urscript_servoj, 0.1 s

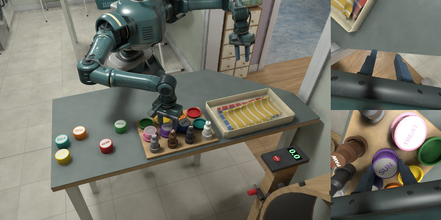R joints 91 58 -94 87 -90 87 -74, 504 -353 48, 0 -1 -100, -97 -22 0, 50. L joints 95 36 -82 91 83 -92 -38, 544 159 144, 24 -1 -97, -97 5 -25, 39. Torso joints 292. Base. Camera 1006 -916 822, -50 55 -67, 75 66 -2
servoj([1.5945, 1.0057, -1.6388, 1.5205, -1.5675, 1.5269, -1.2829]) # right
rq_move(140) # right
servoj([1.6521, 0.6268, -1.4378, 1.5940, 1.4447, -1.5981, -0.6663]) # left
rq_move(165) # left
set_torso([0.292])
set_base([0.000, 0.000, 0.0000])

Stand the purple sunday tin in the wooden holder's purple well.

rq_move(105) # right
set_base([0.000, 0.000, -0.0001])
